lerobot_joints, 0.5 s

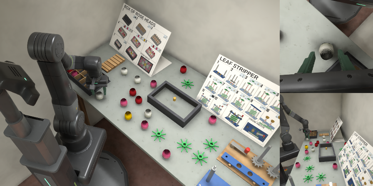R joints -5 11 123 0 46 -10, 323 -45 50, 0 0 -100, -26 97 0, 54. Torso joints 346. Base. Camera -513 -497 1151, 62 16 -77, 25 -97 0
{"j1.pos": -4.6, "j2.pos": 10.9, "j3.pos": 122.7, "j4.pos": -0.1, "j5.pos": 46.3, "j6.pos": -10.3, "grip.pos": 50, "t1.pos": 345.7, "forward.pos": 0.0, "left.pos": 0.0, "turn_left.pos": 0.0}

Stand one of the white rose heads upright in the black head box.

{"j1.pos": -4.7, "j2.pos": 11.7, "j3.pos": 123.2, "j4.pos": -0.1, "j5.pos": 44.9, "j6.pos": -10.1, "grip.pos": 32, "t1.pos": 345.7, "forward.pos": 0.0, "left.pos": 0.0, "turn_left.pos": 0.0}
